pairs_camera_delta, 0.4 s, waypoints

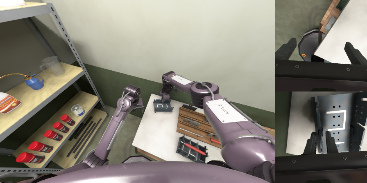R 234 82 854, 1 66 75, 1 75 -66, 20. L -27 138 632, 0 65 76, 100 -5 4, 110. Base. Camera 1452, 0 -65 -76

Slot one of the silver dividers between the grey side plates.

R: position x=+4 y=-23 z=-34 grip=+4 | L: position x=+0 y=+0 z=+0 | base forward=+0 left=+0 turn_left=+0.0
